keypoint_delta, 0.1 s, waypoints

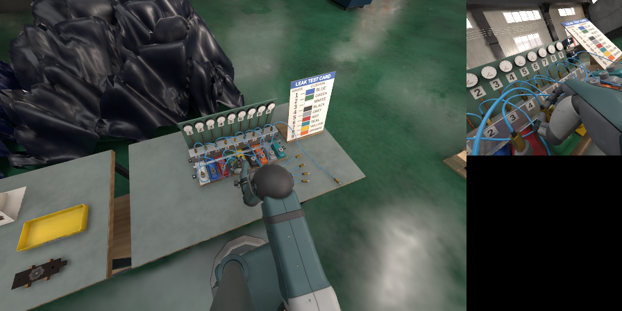R -4 767 404, -72 36 59, 59 -14 80, 2, tips 19 35 106, 19 58 106, 6 45 63. Base. Head 70 60. Camera 1643, 0 87 50, 100 0 0

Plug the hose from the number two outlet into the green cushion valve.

R499518499505500506499500498t501520488i504483489m500499500 B500500501 E497499
